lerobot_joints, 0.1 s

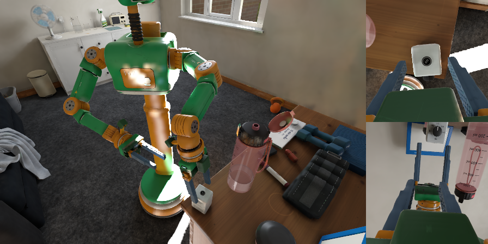R joints 43 23 -80 89 -100 -11 -33, 428 121 128, 50 87 -1, -87 50 -1, 36. L joints 98 30 -115 56 -87 75 -95, 495 263 89, 14 21 -97, 85 -52 1, 64. Torso joints 811. Camera 793 243 585, -78 -8 -63, -8 100 -2
{"right_j1.pos": 43.1, "right_j2.pos": 23.4, "right_j3.pos": -79.7, "right_j4.pos": 89.5, "right_j5.pos": -100.2, "right_j6.pos": -11.0, "right_j7.pos": -32.7, "right_grip.pos": 45, "left_j1.pos": 98.3, "left_j2.pos": 29.6, "left_j3.pos": -115.2, "left_j4.pos": 56.2, "left_j5.pos": -86.8, "left_j6.pos": 74.6, "left_j7.pos": -94.6, "left_grip.pos": 80, "t1.pos": 810.6}

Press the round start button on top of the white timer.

{"right_j1.pos": 43.3, "right_j2.pos": 23.4, "right_j3.pos": -79.7, "right_j4.pos": 89.4, "right_j5.pos": -100.2, "right_j6.pos": -10.9, "right_j7.pos": -32.6, "right_grip.pos": 45, "left_j1.pos": 98.7, "left_j2.pos": 29.2, "left_j3.pos": -114.8, "left_j4.pos": 53.9, "left_j5.pos": -86.2, "left_j6.pos": 75.6, "left_j7.pos": -96.8, "left_grip.pos": 80, "t1.pos": 810.6}
